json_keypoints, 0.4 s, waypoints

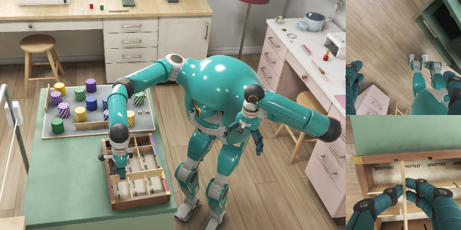R 636 -105 97, -4 -2 -100, -68 -74 5, 0, tips 0 -6 144, 12 8 146, -12 8 146. L 330 251 248, -1 -1 -100, 0 -100 1, 126, tips 0 75 145, 12 -74 147, -12 -74 147. Base. Camera 1407 573 1242, -67 -40 -63, -55 83 6
{"right": {"points": [641.5, -102.6, 217.2, 643.2, -98.0, 96.9, 629.7, -112.7, 97.8], "thumb": [0.0, -6.5, 144.5], "index": [11.5, 8.1, 145.7], "middle": [-11.5, 8.1, 145.6]}, "left": {"points": [330.3, 251.6, 367.6, 329.5, 177.8, 248.1, 329.6, 323.9, 247.2], "thumb": [0.0, 75.1, 145.4], "index": [11.5, -74.0, 146.6], "middle": [-11.5, -74.0, 146.6]}, "base": [0.0, 0.0, 0.000]}

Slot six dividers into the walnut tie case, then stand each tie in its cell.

{"right": {"points": [645.3, -97.9, 214.0, 645.7, -94.2, 93.6, 632.2, -108.9, 94.8], "thumb": [0.0, 20.1, 127.4], "index": [11.5, -15.8, 132.8], "middle": [-11.5, -14.3, 133.6]}, "left": {"points": [330.7, 251.7, 367.5, 329.9, 178.0, 247.9, 329.9, 324.1, 247.0]}}
